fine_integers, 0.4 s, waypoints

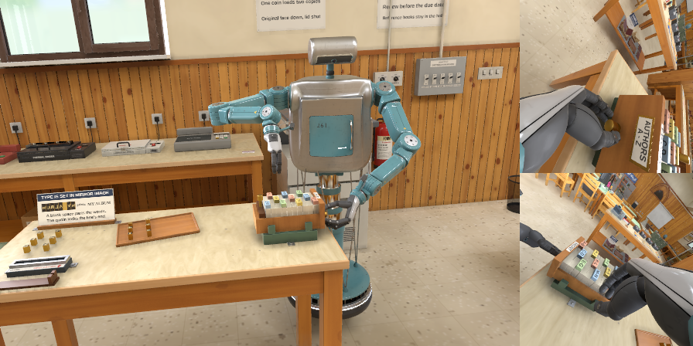R 474 -235 204, 1 2 -100, 100 5 1, 18, tips 15 30 124, 21 63 126, 4 63 125. L 582 -58 59, 19 -98 0, -63 -12 77, 29, tips 15 -25 124, 23 -69 126, 7 -69 125. Base. Camera 1893 -159 631, -95 -10 -30, -9 100 -5
47356,-23515,20354,-21513,-22715,-330,1795,1483,3020,12426,2125,6337,12553,368,6291,12507,58190,-5759,5853,15649,-3964,6911,2902,1496,-2498,12429,2340,-6881,12552,672,-6919,12531,0,0,0

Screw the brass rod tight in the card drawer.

47361,-23514,20357,-21510,-22715,-329,1802,1490,3049,12422,2122,6343,12552,370,6298,12504,58054,-5833,5847,15660,1514,1443,1951,1470,-2576,12443,2342,-5923,12559,671,-6065,12536,-3,2,1
